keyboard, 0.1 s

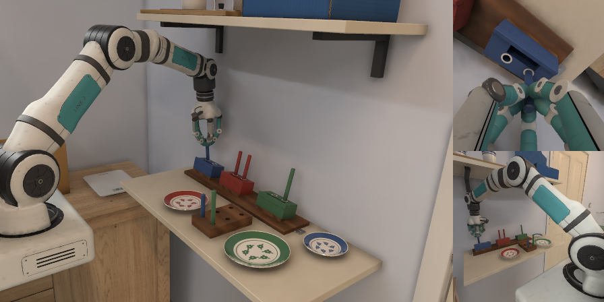R -51 408 1324, 7 100 5, -32 -3 95, 7, tips 0 -12 146, 12 -4 146, 7 9 146, -6 9 147, -10 -3 146. Base. Camera 534, 1 32 95, 100 -4 0

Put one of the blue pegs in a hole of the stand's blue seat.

> d2 f1 w1 i1 l1 x7 thumb 1 1 -1 ring 1 1 -1
